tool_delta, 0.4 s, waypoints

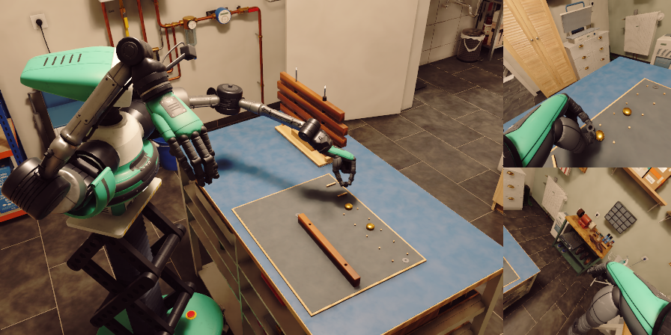R -135 502 723, 0 100 0, 70 0 -71, 96, tips 15 -12 123, 21 106 124, 4 106 125, -13 107 122, -28 104 102. L 277 981 1259, 9 92 -37, -98 2 -20, 4, tips 15 -32 124, 16 -57 126, 6 -44 65, -10 -42 58, -22 -41 53. Base. Camera 1096, -3 58 81, 100 5 0

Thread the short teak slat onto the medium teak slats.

R501499499500500500500 L426520426508500479496t500492498i501507497m500500500r500500500l501501501 B500500500
